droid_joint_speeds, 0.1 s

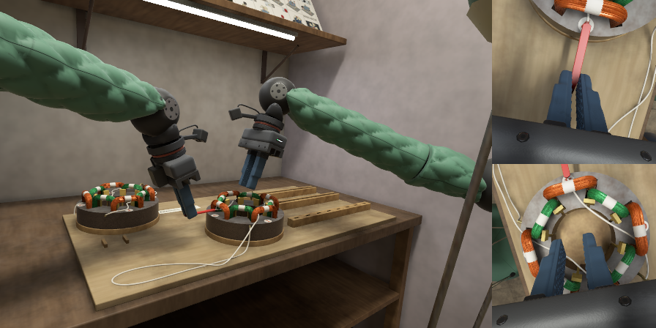R joints 24 13 -48 108 42 -98 -41, 593 115 968, -6 33 -94, 99 17 0, 20. L joints 38 62 -72 117 65 -57 -26, 573 254 920, 7 -35 -94, -98 -20 0, 7. Torso joints 930. Base. Camera -12 406 1115, 89 -42 -15, -42 -91 6

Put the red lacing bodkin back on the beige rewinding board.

[-0.14, 0.13, 0.13, 0.41, -0.09, -0.16, 0.45, 0.82, -0.04, 0.30, 0.06, 0.05, 0.22, 0.11, -0.26, 1.00, 0.000, 0.000, 0.000, 0.00]
